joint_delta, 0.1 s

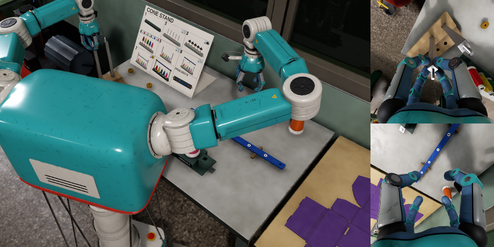R joints 81 86 -67 107 -75 94 -109, 419 -391 322, -1 0 -100, 85 -53 -1, 57, tips 0 -36 123, 36 0 123, 0 35 123, -36 0 123. L joints 77 52 -62 70 -93 95 -1, 567 305 241, 0 0 -100, 82 -57 0, 12, tips 0 12 124, 14 0 124, 0 -13 124, -15 0 123. Torso joints 503. Base. Camera -545 -482 1116, 65 22 -72, 31 -95 -1

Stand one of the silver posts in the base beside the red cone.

R500499500500500500500500i501500500m500501500r499500500 L500500500500500500499488t500498500i494500500m500501500r503500500 B500500500
